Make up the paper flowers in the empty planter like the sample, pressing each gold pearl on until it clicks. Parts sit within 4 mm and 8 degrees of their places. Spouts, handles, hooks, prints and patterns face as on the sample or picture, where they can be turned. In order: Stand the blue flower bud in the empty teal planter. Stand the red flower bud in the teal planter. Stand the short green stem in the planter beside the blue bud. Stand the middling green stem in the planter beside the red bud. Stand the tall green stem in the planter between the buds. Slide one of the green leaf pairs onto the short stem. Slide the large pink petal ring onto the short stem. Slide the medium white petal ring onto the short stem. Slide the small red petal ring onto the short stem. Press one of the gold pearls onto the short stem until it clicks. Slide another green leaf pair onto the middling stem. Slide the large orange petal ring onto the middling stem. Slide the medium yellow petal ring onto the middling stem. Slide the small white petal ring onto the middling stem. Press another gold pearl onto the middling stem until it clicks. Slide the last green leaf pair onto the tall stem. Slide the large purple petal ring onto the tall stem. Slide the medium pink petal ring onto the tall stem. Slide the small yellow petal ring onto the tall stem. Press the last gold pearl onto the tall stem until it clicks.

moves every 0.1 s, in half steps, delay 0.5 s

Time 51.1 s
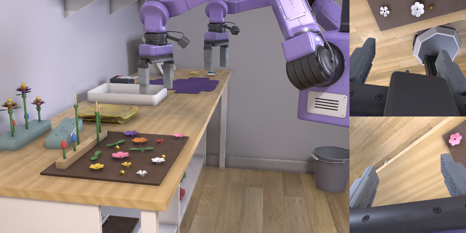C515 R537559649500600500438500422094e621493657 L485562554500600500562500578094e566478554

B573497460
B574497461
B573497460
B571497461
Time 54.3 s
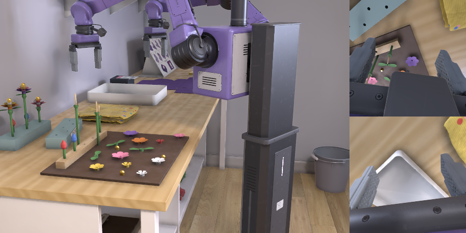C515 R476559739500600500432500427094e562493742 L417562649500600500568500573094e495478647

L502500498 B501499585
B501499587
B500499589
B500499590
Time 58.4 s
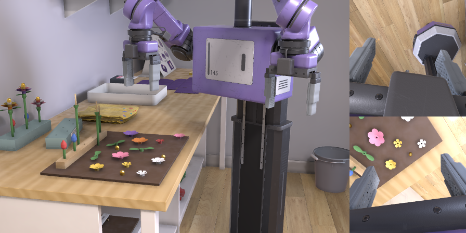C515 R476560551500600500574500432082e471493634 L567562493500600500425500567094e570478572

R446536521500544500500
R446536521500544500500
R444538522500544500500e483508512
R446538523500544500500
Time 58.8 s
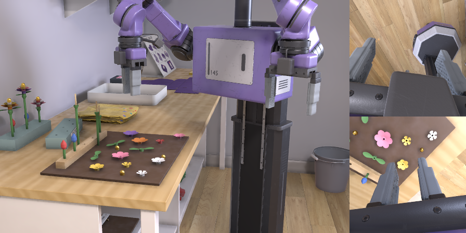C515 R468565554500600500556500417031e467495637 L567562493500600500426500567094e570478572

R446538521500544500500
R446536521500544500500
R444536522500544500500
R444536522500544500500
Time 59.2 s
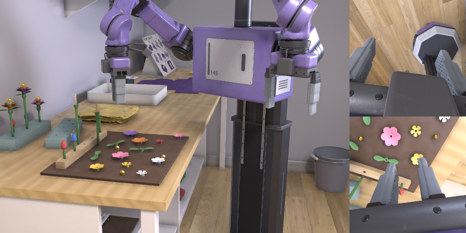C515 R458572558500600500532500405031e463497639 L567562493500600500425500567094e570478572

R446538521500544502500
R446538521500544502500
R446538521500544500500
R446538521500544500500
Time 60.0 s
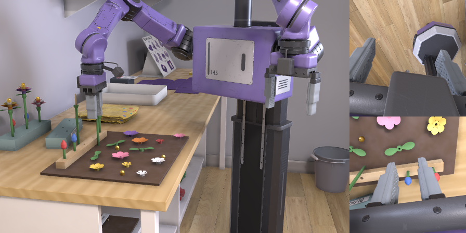C515 R438585566500600500477500403031e456503643 L567562493500600500425500567094e570478572

R459526516500532502500
R475516510500520502500
hold
hold
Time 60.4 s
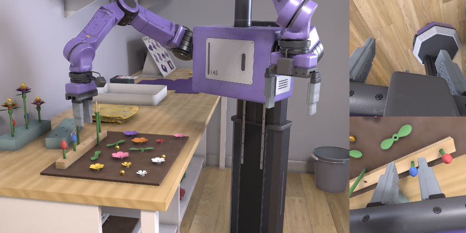C515 R428592569501600500451500413031e453507644 L567562493500600500425500567094e570478572

hold
R500512498
R500528498
R500540500
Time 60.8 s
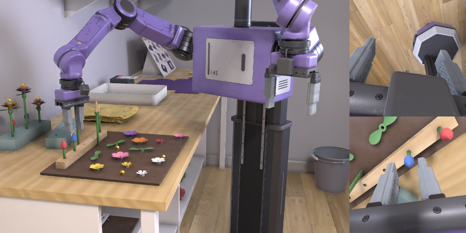C515 R421598573500600500434500425031e452510643 L567562493500600500425500567094e570478572

R500542500
R500534500
R500526500
R500514500
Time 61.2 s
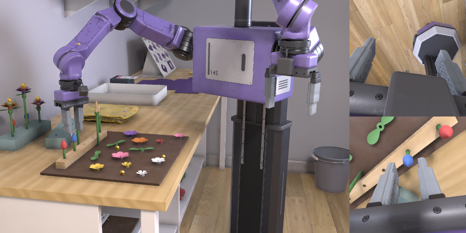C515 R420599573500600500433500425031e452510643 L567562493500600500425500567094e570478572

hold
hold
R500500500500500500484
hold
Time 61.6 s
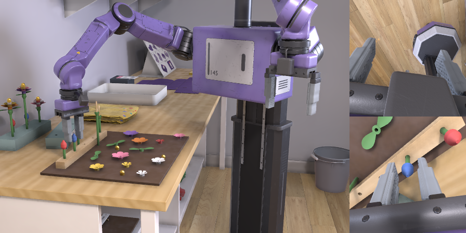C515 R420606573500600500433500425031e451514642 L567562493500600500425500567094e570478572

hold
R500500500500500500497
hold
hold
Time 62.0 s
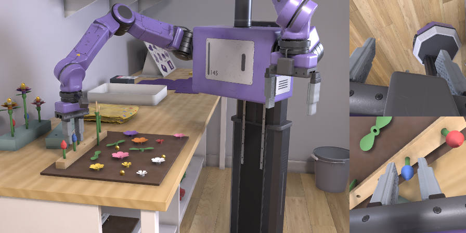C515 R420607573500600500433500425029e450515641 L567562493500600500425500567094e570478572

hold
hold
R500482500
R498460502
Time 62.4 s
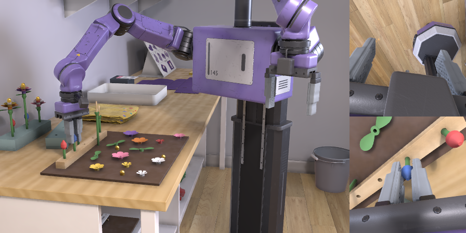C515 R420607572500600500433500425016e450515641 L567562493500600500425500567094e570478572

R488428505500502500500
R475410514500504500500
R451414535500508500500
R431434559500512500500e494476541
R426462586500516500500e490478557
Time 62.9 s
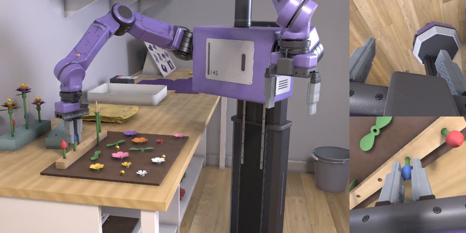C515 R420607573500600500433500425016e450515642 L567562493500600500425500567094e570478572

R436484605500520500500
R457504619500520500500
R472518625502520500500
R482528624502518500500
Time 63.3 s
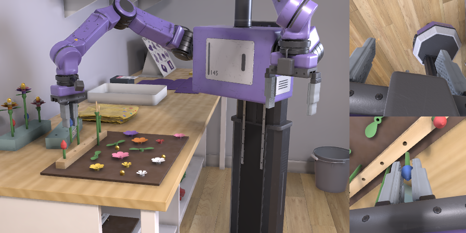C515 R416592575500600500432500427016e451509646 L567562493500600500425500567094e570478572

R483530616502516500500
R483528594500514500500
R485520568500510500500
R492512537
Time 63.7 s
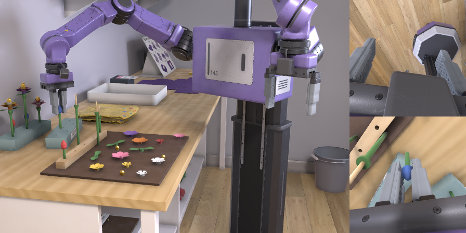C515 R405588592500600499424499435016e449505658 L567562493500600500425500567094e570478572

R497504514502502500500
hold
hold
hold
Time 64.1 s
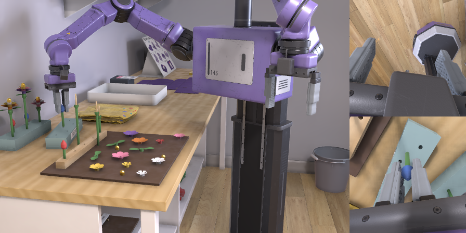C515 R401593613500600500418500443016e448505675 L567562493500600500425500567094e570478572

R504506504502500502500
R511514507e504494500
R513518509502500504500
R513516507502500504500
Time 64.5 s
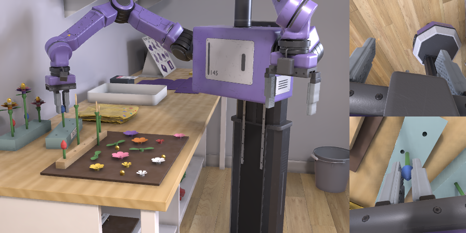C515 R400595618500600500416500445016e447505679 L567562493500600500425500567094e570478572

R507514505
R504512502
R500512500
R500512500
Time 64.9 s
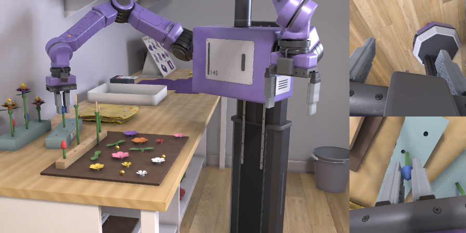C515 R401596618499600501416500445016e448505678 L567562493500600500425500567094e570478572

hold
hold
hold
R500514500
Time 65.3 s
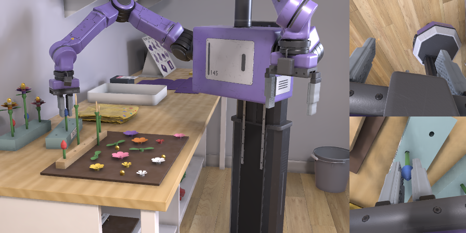C515 R403598619497600502416499445016e448505678 L567562493500600500425500567094e570478572

R500528500
R500536500
R500532500
R500520500
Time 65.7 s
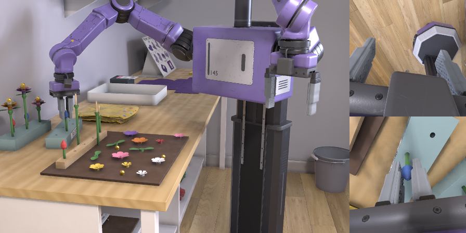C515 R403600619498600502416499445016e447505678 L567562493500600500425500567094e570478572

R500508500500500500513
hold
hold
hold
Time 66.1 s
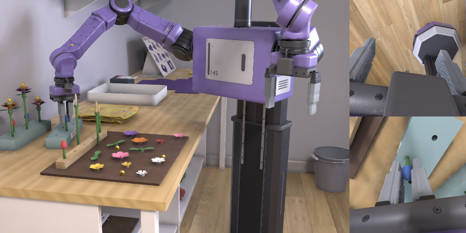C515 R403605619498600502416499445016e446507677 L567562493500600500425500567094e570478572

hold
hold
R500484500
R502464500
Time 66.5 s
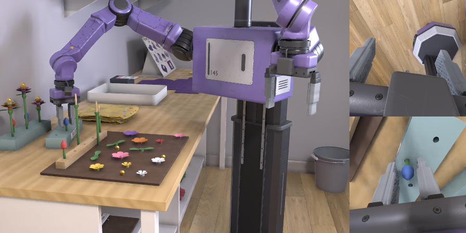C515 R403606619498600502416499445029e446508677 L567562493500600500425500567094e570478572

R501438494
R504422482500502500500
R505426453500506500500
R507442423500510500500
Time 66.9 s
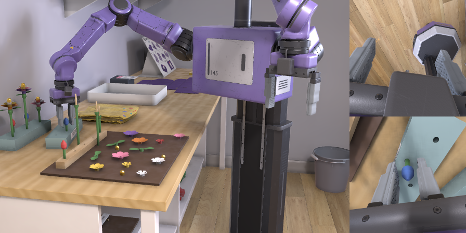C515 R403606619498600502416499445029e446508677 L567562493500600500425500567094e570478572

R504462397500512500500e506494413
R501474383500512498503e504508399
R500486379498514498500e506518393
R500494377498514498500
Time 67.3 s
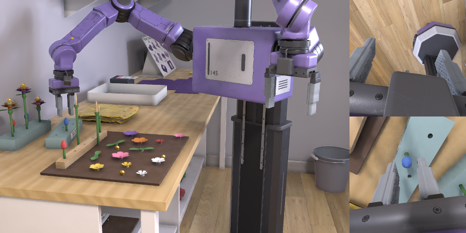C515 R403595617498600502416499446029e448505678 L567562493500600500425500567094e570478572

R504508379498514500500
R510518380498512500500
R523530383498512500500
R533534388496514500500
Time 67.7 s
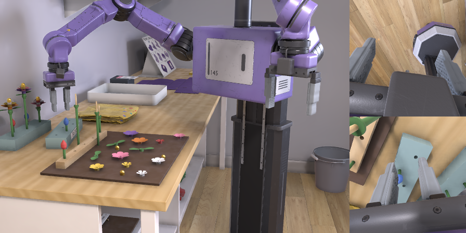C515 R403588599498600502412500452032e449503665 L567562493500600500425500567094e570478572

R546536399496514500500
R554534410496512500500
R552526433498508500500
R540518454498506500500
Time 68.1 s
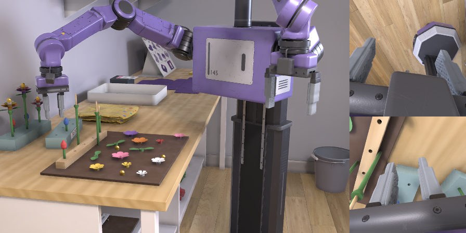C515 R405590575499600502408500460032e452513641 L567562493500600500425500567094e570478572

R522508476
hold
hold
hold
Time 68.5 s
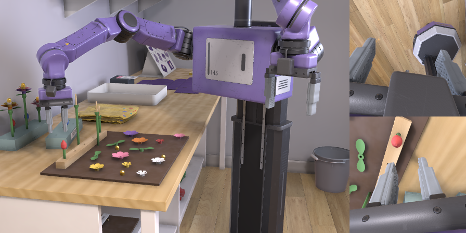C515 R412596560500600501406500467032e455520630 L567562493500600500425500567094e570478572

R500500500
R500502500
R500514500
R500528500
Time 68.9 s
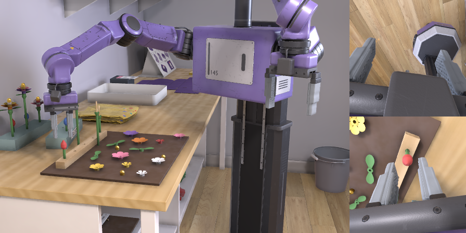C515 R416597555500600500405500469032e458523626 L567562493500600500425500567094e570478572

R500540500
R500542500
R500536500
R502528500
hold
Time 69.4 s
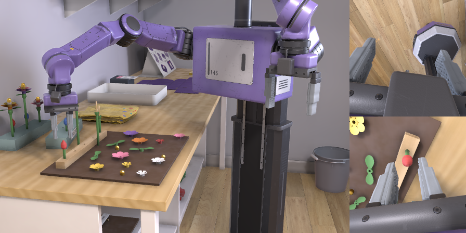C515 R416599555500600500405500469032e458523626 L567562493500600500425500567094e570478572

R500506500
hold
R500500502500500500482
hold
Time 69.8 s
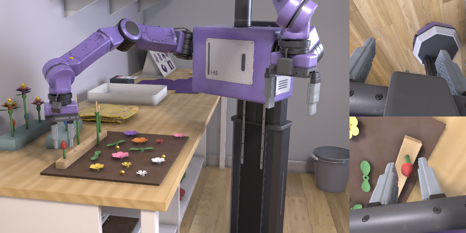C515 R416606555500600500405500469032e457528625 L567562493500600500425500567094e570478572

hold
R500500500
hold
hold
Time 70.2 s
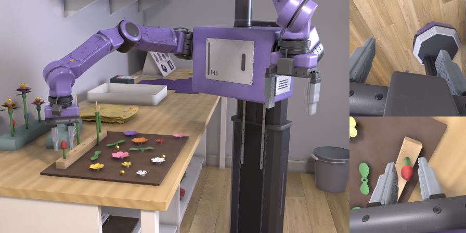C515 R416607555500600500405500469032e457528625 L567562493500600500425500567094e570478572

R500482500
R500462502
R497436510e501456510
R495422527e499436526
R483424556500500500497
R476436585
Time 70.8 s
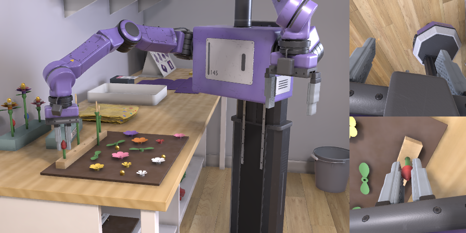C515 R416607556500600500405500469016e457528625 L567562493500600500425500567094e570478572

R464452606
R461462612
R457472615
R455476615
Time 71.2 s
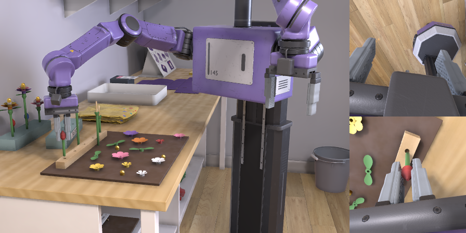C515 R416598557499600500405499469016e457521627 L567562493500600500425500567094e570478572

R455480617
R455480617e490476585
R457482619e496480585
R464482620e500482586
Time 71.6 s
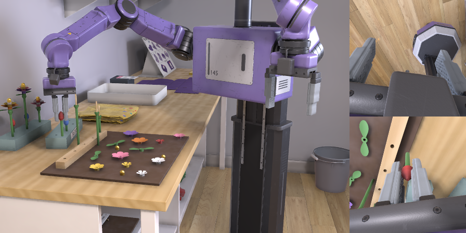C515 R411588574499600499405499469016e453509643 L567562493500600500425500567094e570478572

R472486621e503486592
R478494623
R488512622
R496532619
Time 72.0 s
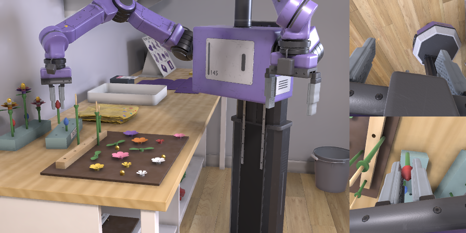C515 R403584594499600499405499469016e450503660 L567562493500600500425500567094e570478572

R507554608
R513564595
R515558573
R513542551
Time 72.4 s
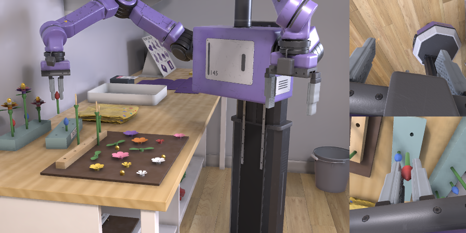C515 R398581615499600499405499469016e450501676 L567562493500600500425500567094e570478572

R507522527
hold
hold
R500500500
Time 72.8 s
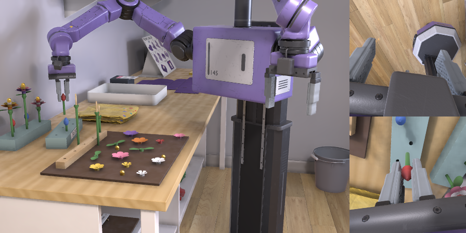C515 R398589635500600499405499469016e452503692 L567562493500600500425500567094e570478572

hold
R502500502
R506506503502500500500e502494496
R513514505
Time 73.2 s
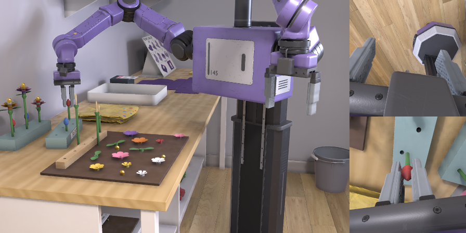C515 R400594642500600500405500469016e452505698 L567562493500600500425500567094e570478572

R515518505504500502500
R515518505
R508514503
R504514502
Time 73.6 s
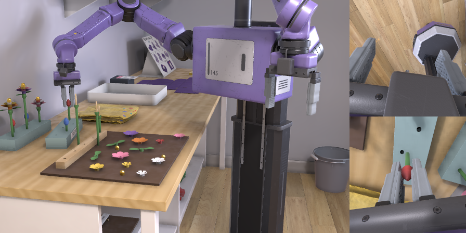C515 R400595642500600500405500469016e452505698 L567562493500600500425500567094e570478572

R502512500
R500512500
R500508500
hold
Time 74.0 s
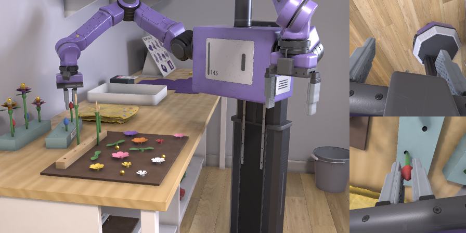C515 R402598643499600502405500469016e453504697 L567562493500600500425500567094e570478572

hold
hold
R500514500
R500528500
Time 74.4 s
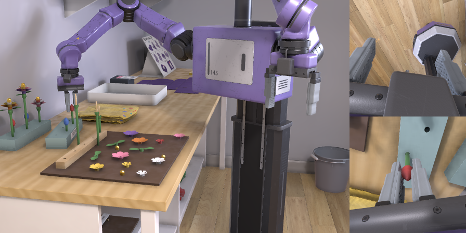C515 R403600643499600502405500469016e452505697 L567562493500600500425500567094e570478572

R500536500
R500532500
hold
R502508500500500500513
hold
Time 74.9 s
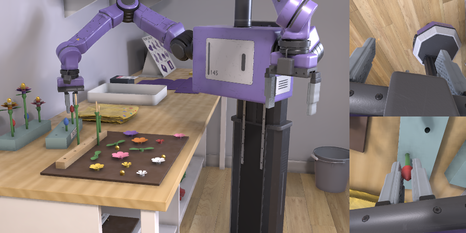C515 R403601643499600502405500469016e452506697 L567562493500600500425500567094e570478572

hold
hold
hold
hold
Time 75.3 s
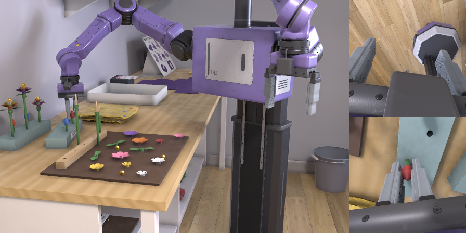C515 R402606643499600502405500469016e450508696 L567562493500600500425500567094e570478572

hold
hold
hold
hold
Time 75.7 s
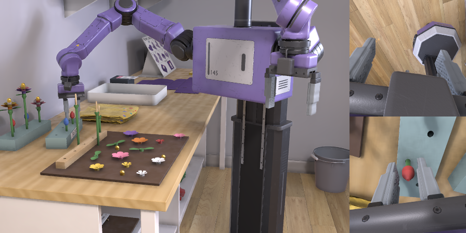C515 R403607643499600502405500469029e450508696 L567562493500600500425500567094e570478572

hold
hold
hold
R500484500
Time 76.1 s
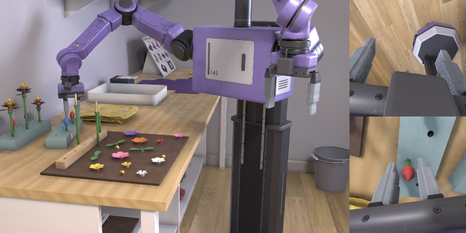C515 R403606643499600502405500469029e450508696 L567562493500600500425500567094e570478572

R500464500
R506436497
R515420490
R540422476e530456503
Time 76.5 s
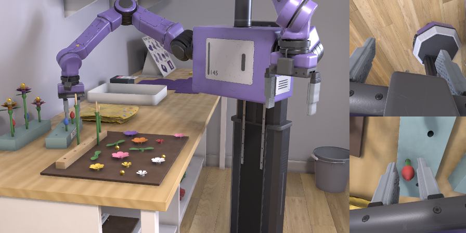C515 R403606643499600502405500469029e450508696 L567562493500600500425500567094e570478572

R562436460e530456499
R583454448498500498500e526462495
R593464441498500498494
R597478440
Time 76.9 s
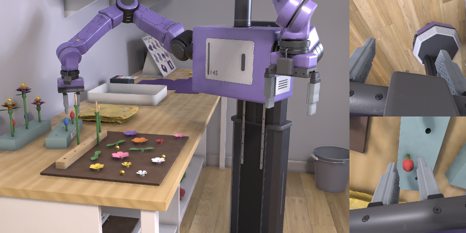C515 R403599642499600502405500469029e452506697 L567562493500600500425500567094e570478572

R593488443
R574498455498500498500
R553504467
R528506481
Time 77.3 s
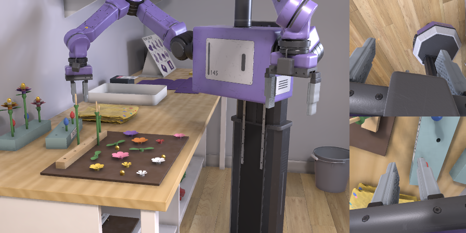C515 R414588635499600501405499469029e457499698 L567562493500600500425500567094e570478572

hold
hold
hold
R500514500
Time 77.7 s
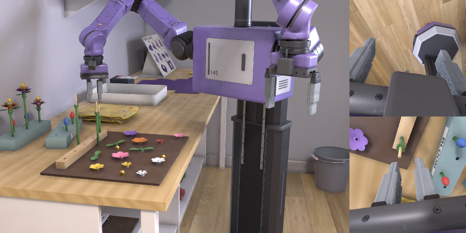C515 R429586626499600501405500469023e459495695 L567562493500600500425500567094e570478572

R500528498
R500540498
R500542498
R500536500
R500526502
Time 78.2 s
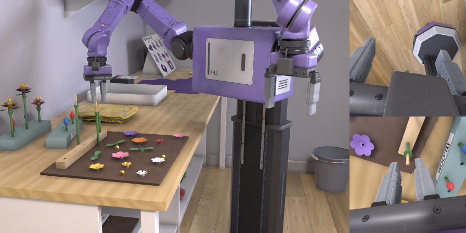C515 R432587624500600500405500469023e459495694 L567562493500600500425500567094e570478572

R500514502
hold
hold
hold
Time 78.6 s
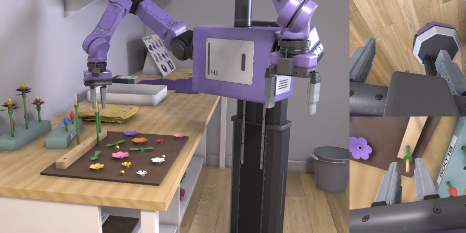C515 R432593624500600500405500469023e456497692 L567562493500600500425500567094e570478572

R500500500500500500476
hold
hold
hold
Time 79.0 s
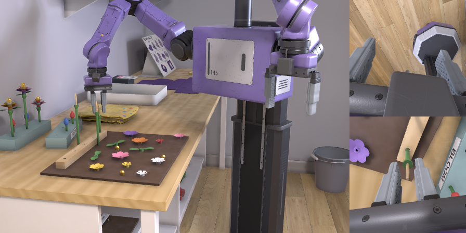C515 R432596624500600500405500469023e455498692 L567562493500600500425500567094e570478572

hold
hold
R500484500
R500464498e515484505
